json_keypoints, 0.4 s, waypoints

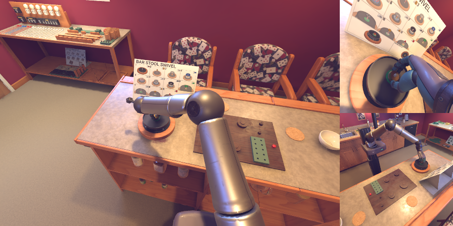R 605 388 86, 4 -1 -100, 97 -24 4, 27, tips 13 26 124, 26 68 125, 6 68 126, -10 43 56, -22 42 51. Base. Camera 21 175 773, 67 15 -73, 22 -98 0
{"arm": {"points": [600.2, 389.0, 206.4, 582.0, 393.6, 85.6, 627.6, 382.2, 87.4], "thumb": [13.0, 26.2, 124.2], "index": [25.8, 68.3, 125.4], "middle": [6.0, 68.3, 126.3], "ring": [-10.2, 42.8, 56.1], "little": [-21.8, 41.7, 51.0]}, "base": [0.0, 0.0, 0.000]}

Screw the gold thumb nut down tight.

{"arm": {"points": [600.0, 388.1, 206.1, 573.7, 394.7, 85.0, 635.4, 379.0, 87.4], "thumb": [13.7, 17.2, 124.2], "index": [24.7, 77.0, 125.4], "middle": [5.9, 74.5, 125.8], "ring": [-10.2, 41.3, 59.1], "little": [-21.8, 40.6, 54.1]}, "base": [0.0, -0.1, 0.000]}
